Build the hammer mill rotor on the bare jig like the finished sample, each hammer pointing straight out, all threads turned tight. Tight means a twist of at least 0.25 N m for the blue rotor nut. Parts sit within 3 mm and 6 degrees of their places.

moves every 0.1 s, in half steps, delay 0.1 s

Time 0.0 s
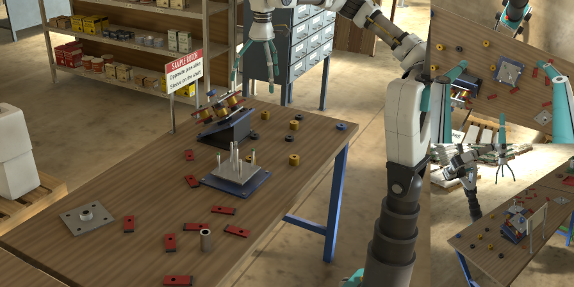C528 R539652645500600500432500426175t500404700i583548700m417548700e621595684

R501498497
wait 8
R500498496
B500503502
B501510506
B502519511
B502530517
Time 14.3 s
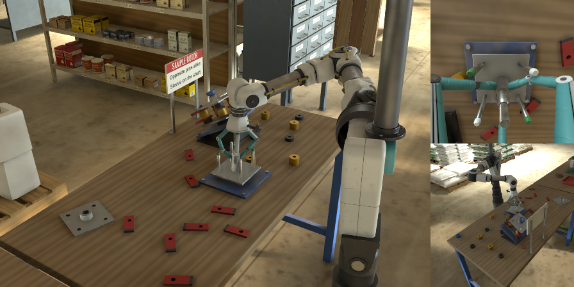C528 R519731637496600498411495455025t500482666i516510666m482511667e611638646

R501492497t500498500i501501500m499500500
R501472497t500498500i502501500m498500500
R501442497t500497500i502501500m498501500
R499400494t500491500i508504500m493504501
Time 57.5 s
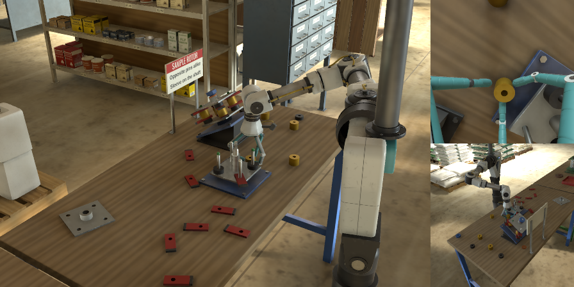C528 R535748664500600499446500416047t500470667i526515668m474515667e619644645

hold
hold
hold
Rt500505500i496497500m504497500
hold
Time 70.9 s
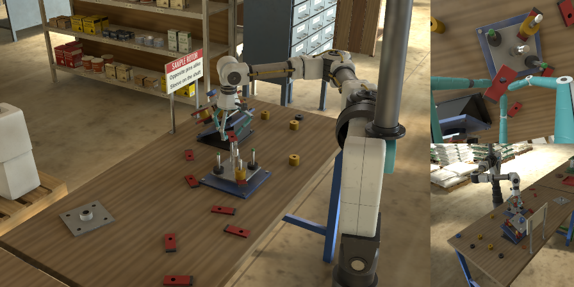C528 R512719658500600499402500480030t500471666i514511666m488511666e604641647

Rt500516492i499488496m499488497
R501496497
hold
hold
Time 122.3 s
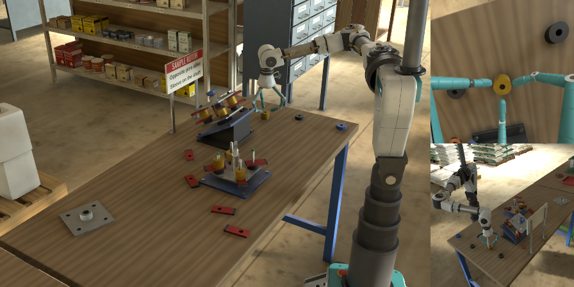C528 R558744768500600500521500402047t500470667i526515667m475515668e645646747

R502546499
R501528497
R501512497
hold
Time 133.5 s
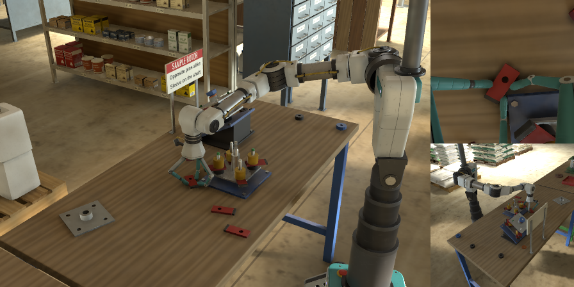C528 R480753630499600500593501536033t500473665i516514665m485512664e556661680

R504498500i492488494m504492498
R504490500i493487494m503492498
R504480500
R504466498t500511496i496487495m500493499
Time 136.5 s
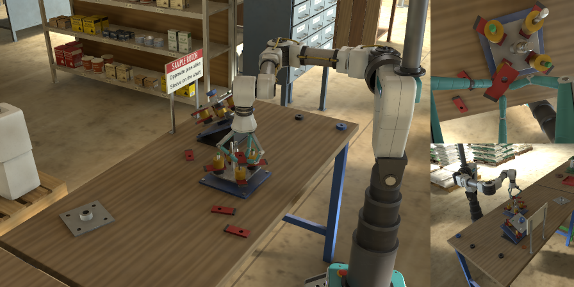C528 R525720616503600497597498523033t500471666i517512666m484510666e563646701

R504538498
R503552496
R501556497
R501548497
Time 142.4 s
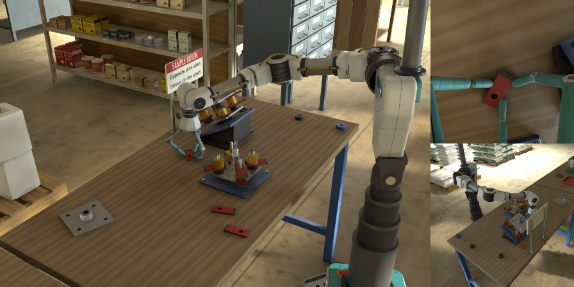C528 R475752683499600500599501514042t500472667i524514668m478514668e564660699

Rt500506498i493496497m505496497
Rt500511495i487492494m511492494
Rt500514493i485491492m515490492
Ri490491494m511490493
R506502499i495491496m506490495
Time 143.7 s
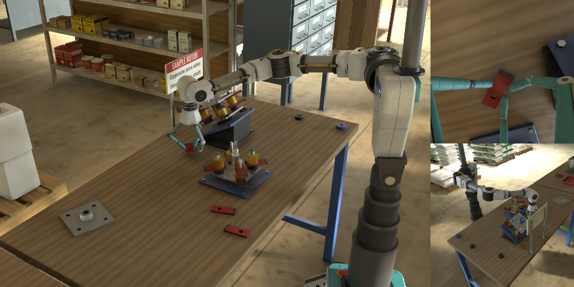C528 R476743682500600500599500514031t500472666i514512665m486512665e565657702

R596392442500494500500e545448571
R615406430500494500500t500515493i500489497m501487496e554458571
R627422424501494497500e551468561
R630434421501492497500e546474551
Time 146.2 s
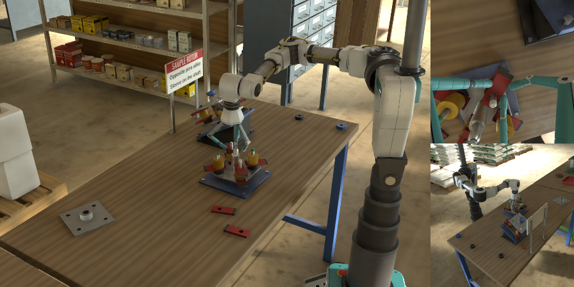C528 R517732659503600509598495520032t500471666i516511666m486511666e578650719

hold
Rt500512495i499495498m501491497
Rt500504498i500497499m500497499
R501496497t500499501i501500500m499500500
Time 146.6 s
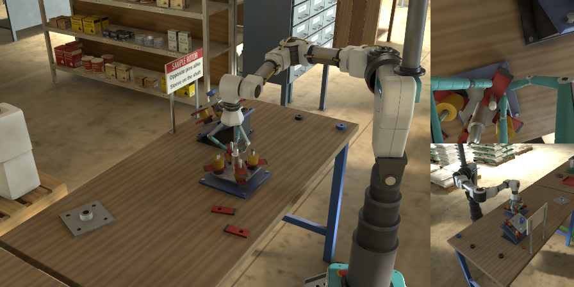C528 R517732659503600509598496520032t500471666i516512666m486511666e578650719

R499492498t500499504i502500500m499501500
R501472497t500498507i502501500m498501500
R502450499t500498509i503501500m497501500
R507436505t500496514i506503500m494502500e511468512
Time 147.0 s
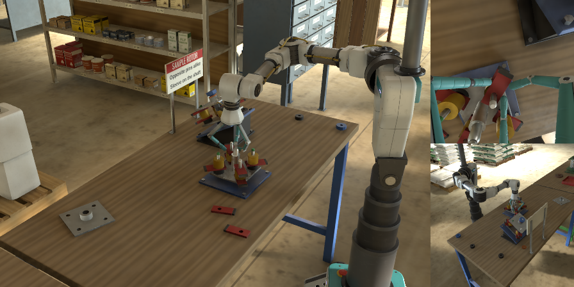C528 R517730659503600509598496520036t500469672i518512666m484513666e578650719

R518438518500502500500t500497507i508504505m490504505e519466520
R540456547500506500500t500500499i507503505
R562478578500512500500t500502491m494501504
R583496606498520501500t500502491
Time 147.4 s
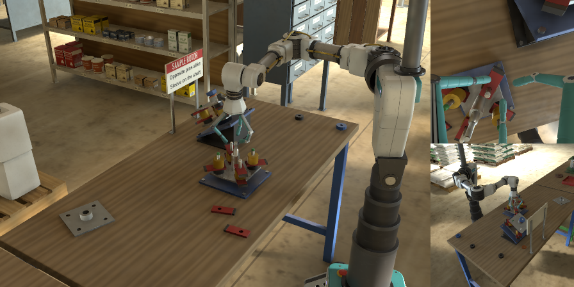C528 R520722663502600509598496519051t500466679i526516670m474516671e580645722

R596504622498528501500i501500501
R603512627497534499500
R604514629497540499500
R604518629496544502500e661498566
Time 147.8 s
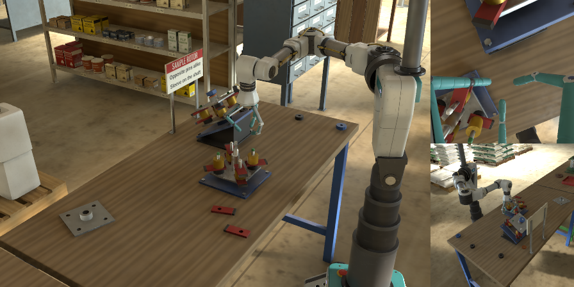C528 R534723683503600507600497504051t500468671i527516671m473516671e599645735

R605516631496548502500
R606518630496550502500
R605518631498552501500
R604520629499554503500
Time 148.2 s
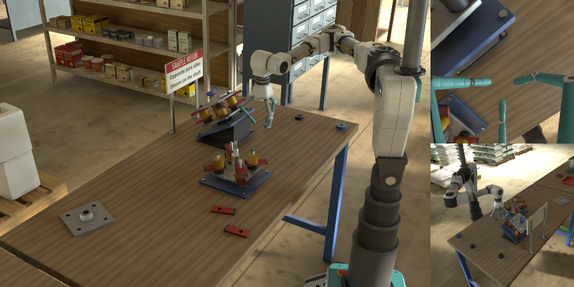C528 R550726704503600504597498478051t500468671i527516671m473516671e624645745

R604520629499554503500
R604520629499554503500
R606520630499552503500
R605520631499550503500
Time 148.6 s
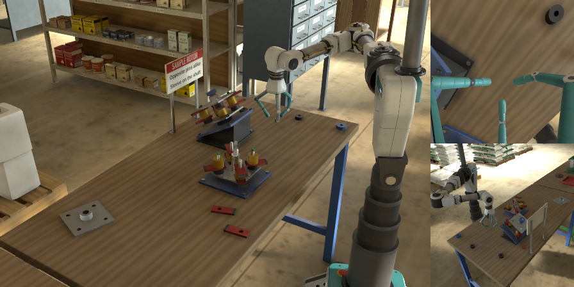C528 R566730725503600502587499450051t500468671i527516671m473516671e649644747

R606522630499546503500
R605522631499542503500e611488475
R604524629499536503500e598490473
R599524625502530504500e583494474
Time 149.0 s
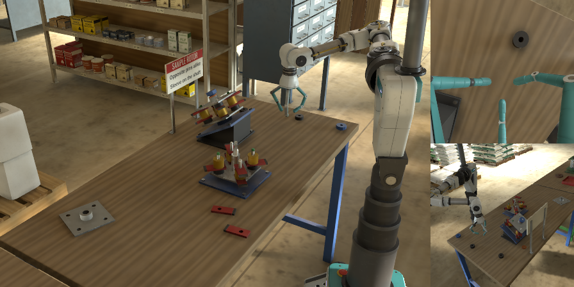C528 R582734746501600500571499430051t500468671i527516671m473516671e670641745

R595526616501524502500e562494477
R575526590503516501500e539496485
R553526561
R530524532
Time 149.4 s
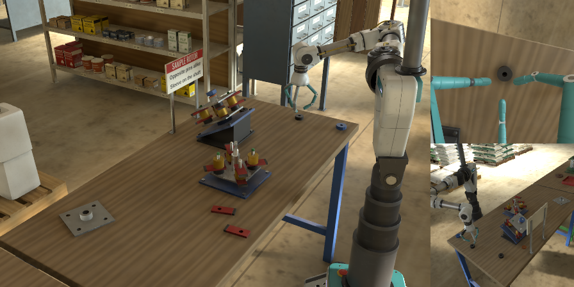C528 R596739764500600500562500421051t500468671i527516671m473516671e681640741

R513520513
hold
R502506499500500500500
R501500497
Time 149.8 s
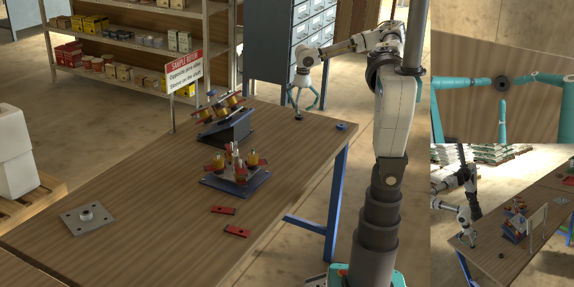C528 R598742767500600500561500421051t500468671i527516671m473516671e682640740

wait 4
R499496498
hold
hold
hold
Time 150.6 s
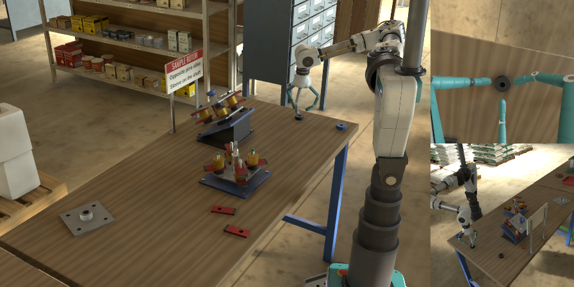C528 R598742767500600500561500421051t500468671i527516671m473516671e682640741

hold
R501520493t500502499i498498499m502499499
R499542489t500507497i493495497m507496497
R500556491t500502499i498498499m502499499
R499552494t500506497i494496497m507496497
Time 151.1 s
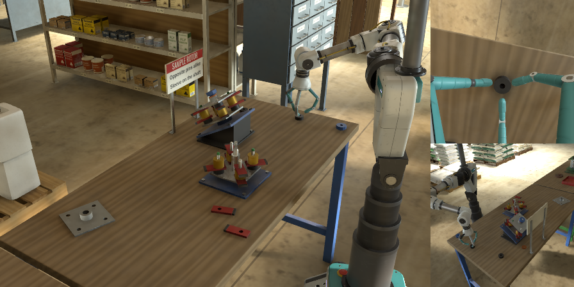C528 R598746766500600500561500421041t500472669i523513670m477513669e681640741

R501534497t500500498i501501498m500500498
R501518497t500497498i503502498m497502498
Ri505504499m494503500
Ri503502500m497502500
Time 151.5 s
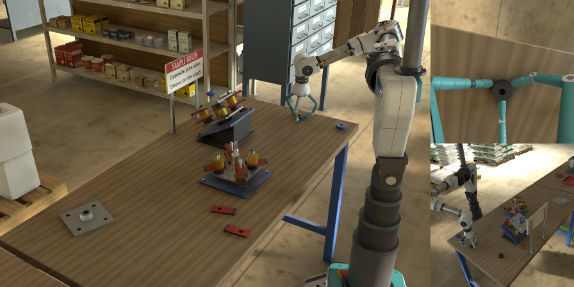C528 R597752766500600500561500421044t500471667i524514668m476514667e679640742

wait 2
Rt500505500i496497500m504498500
hold
Rt500505500i496498500m504498500
Rt500505500i496498500m504497500
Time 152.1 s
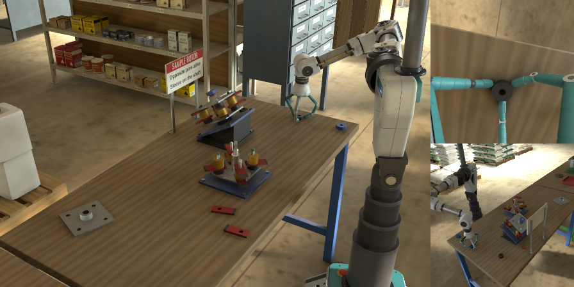C528 R597752766500600500561500421040t500474667i523513667m477513667e678640742

Ri496498500m504497500
Rt500499500i499500500m500499500
Rt500504497i495497497m505497497
Rt500509495i490494494m511494494
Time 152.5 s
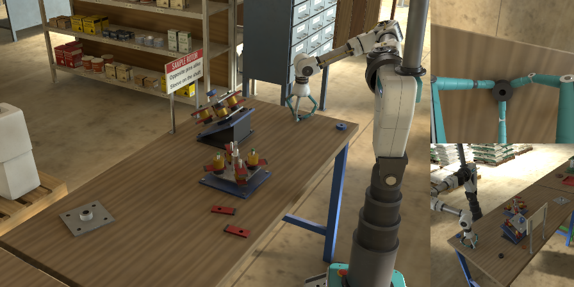C528 R597752766500600500561500421036t500476668i521512668m479512668e678640742

Rt500513493i486491492m515492492
Ri486492493
R499488494t500511495
R495474487
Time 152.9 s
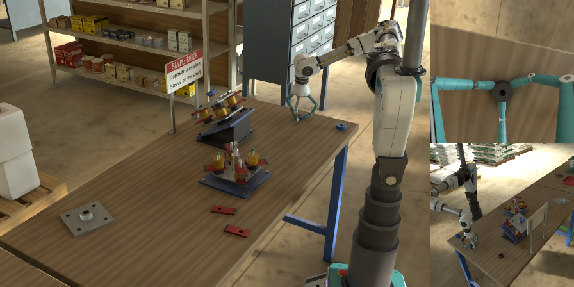C528 R597752766500600500561500421033t500478665i520512667m480512667e678640742

R484458463
R467446431t500510496
R447440399e489508505
R436440378
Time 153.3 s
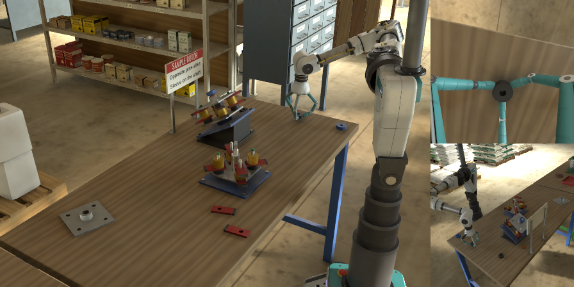C528 R595747762500600500561500421033t500478665i520512667m480512667e679640742

R429440365
R429444361
R426444358
R428446357
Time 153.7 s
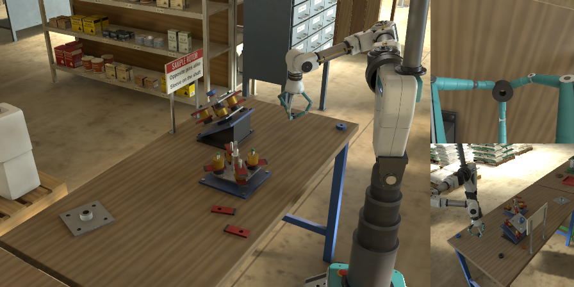C528 R585739742500600500561500421033t500478666i520512667m480512667e674641743

R428446357
R428446357498502501500
R428446357
R428448357
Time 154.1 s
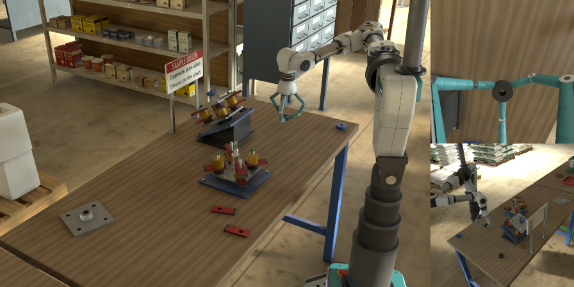C528 R573730720500600501561500421033t500478666i520512667m480512667e659643747

R428448357e367502503
R426448358e358496494
R426448358e347492481
R427450356e344488471
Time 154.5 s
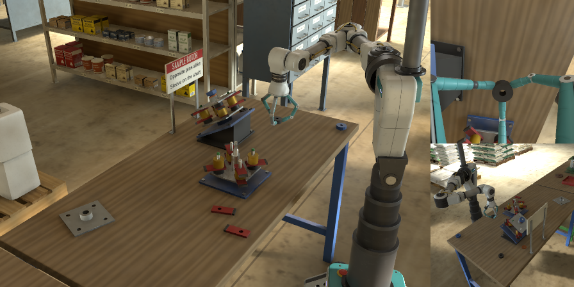C528 R561723697500600500560500420033t500478666i520512667m480512667e638644747

R427452356e342486459
R427452356500502500500e348482452
R427454356e347482437
R427458356e353484427
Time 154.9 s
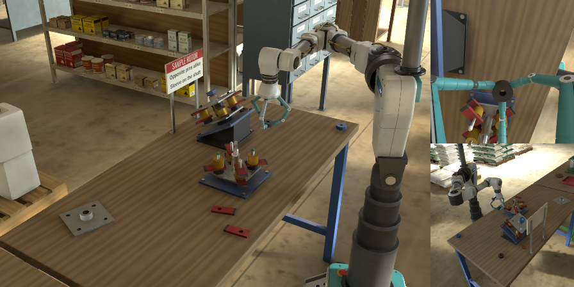C528 R549715675500600500560500420033t500478666i520512667m480512667e612642741

R426462354t500509496i486492492m515492492e359482417
R425466352e369480410
R425474352
R425484352
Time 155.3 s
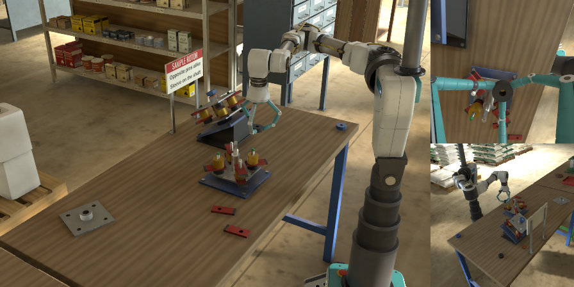C528 R537710652500600501560500420033t500478666i520512667m480512667e587638728

R430504358
R437528371
R451546399
R469552435
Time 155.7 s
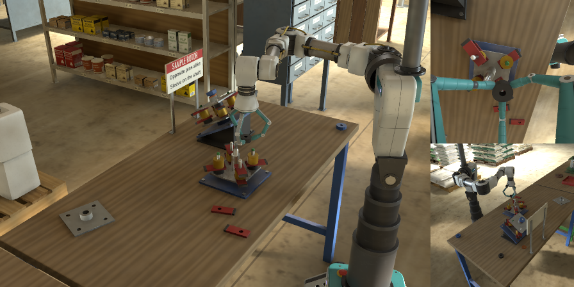C528 R526710629501600501560500420033t500478666i520512667m480512667e569638709

R485546467e485524479
R495536487e495518494
R500522496e501510502
R501510497
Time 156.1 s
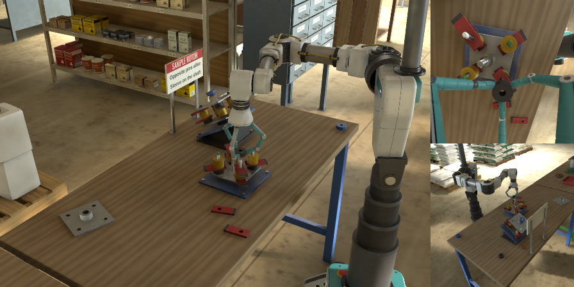C528 R522717622501600500560500420033t500478666i520512667m480512667e564642702

hold
hold
hold
hold
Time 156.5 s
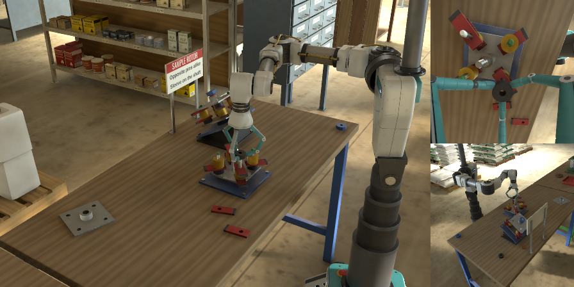C528 R522719621500600500560500420033t500478666i520512667m480512667e564643702

hold
hold
R504498498t500509497i485492491
hold
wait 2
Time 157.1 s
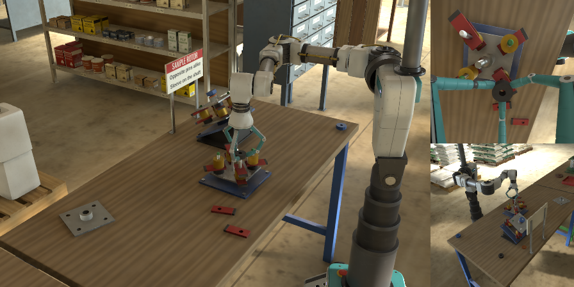C528 R522719621500600500560500420033t500478666i520512667m480511667e564643702

R502508499497500499500
R503520501496500496500
R503536501m516493491
R503544501
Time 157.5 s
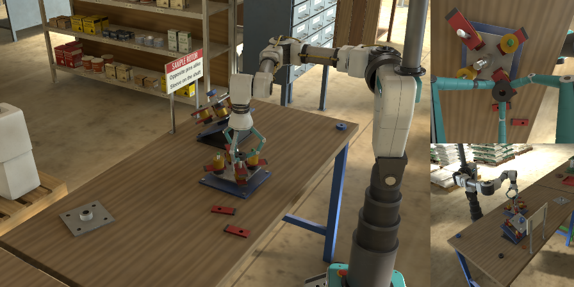C528 R522721622501600499560498420033t500478666i520512667m480511667e565644703

R502548499
R501546497
R501532497
hold
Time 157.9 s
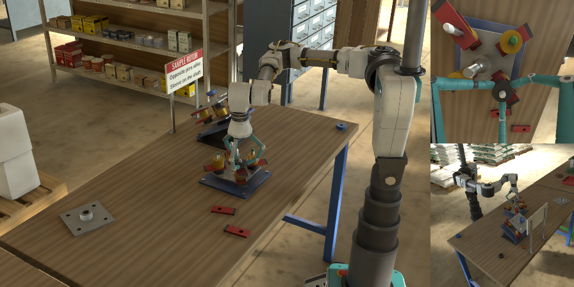C528 R522729622502600498560497420033t500478666i520512667m480512667e565649703

hold
R504500498
hold
hold
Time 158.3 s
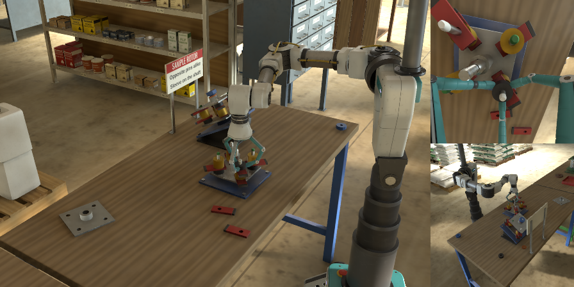C528 R522730622502600498560497420033t500478666i520512667m480512666e565650703

Rt500504498i492496496m508496496
Rt500500501i500500501m501500500
R501498497t500499500i501500500m499500500
R501492497t500498500i502501500m499501500
R501472497t500498500m499501500
R502444499t500497500i502501500m498501500
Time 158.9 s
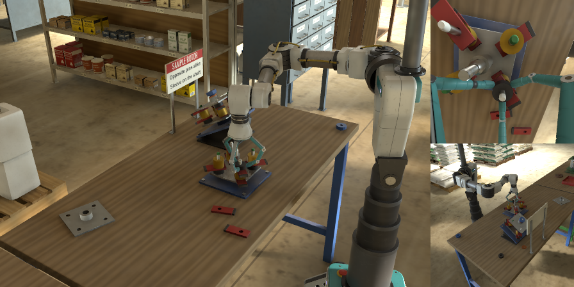C528 R522730622502600498560497420036t500476667i522512667m479513667e565650703

R503404505t500495500i504502500m496502500e504446512
R505372518500502500500i503502500e514430522
R504360547500504500500e530424541
R509366580500506500500t500499501
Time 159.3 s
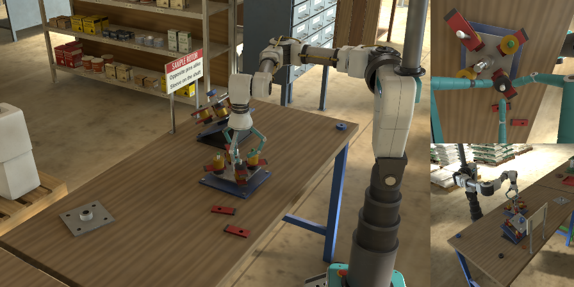C528 R522718623502600498560497420045t500471667i525514667m475515667e566643704

R513390614500508500500
R513410637500512500500
R514432652500516500500
R516448660502518499500e595486586
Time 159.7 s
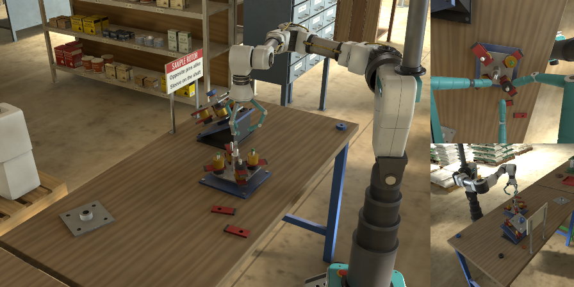C528 R523700638501600497556497417047t500470668i525515667m474515667e575634715

R516460664502520499500e599488580
R517470666502522499500
R517478666502524499500
R518484668502526499500
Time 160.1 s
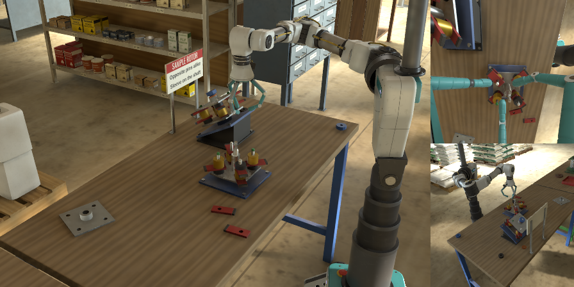C528 R525693664501600497547497412047t500470668i525515667m474515667e590632729

R518488668502528499500
R516492669503530501500e592508545
R516496669503530501500
R516500669503530501500
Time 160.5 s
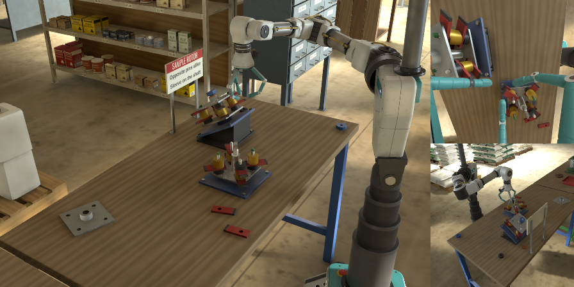C528 R527691692501600497533497406047t500470668i525515667m474515667e605634738

R518504668503530501500
R518510668502530499500
R518514668503530501500
R517520666503530501500e538506512
